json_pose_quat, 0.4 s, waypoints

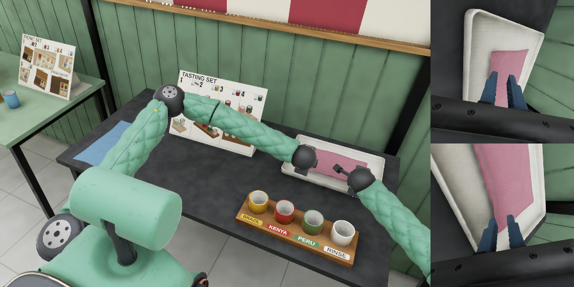R 829 -450 39, 72 0 -69, 69 -3 72, 18. L 815 -253 71, 71 0 -70, 70 -2 71, 18. Base. Camera -196 -357 971, 68 35 -64, 45 -89 -1
{"right": {"position": [0.829, -0.450, 0.039], "rotation": [0.273, 0.659, 0.642, 0.281], "gripper": 0.018}, "left": {"position": [0.815, -0.253, 0.071], "rotation": [0.269, 0.661, 0.645, 0.274], "gripper": 0.018}, "base": [0.000, 0.000, 0.000]}

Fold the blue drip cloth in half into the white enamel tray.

{"right": {"position": [0.797, -0.422, 0.103], "rotation": [0.252, 0.668, 0.650, 0.259]}, "left": {"position": [0.789, -0.183, 0.113], "rotation": [0.240, 0.670, 0.659, 0.245], "gripper": 0.021}, "base": [0.000, 0.000, 0.001]}
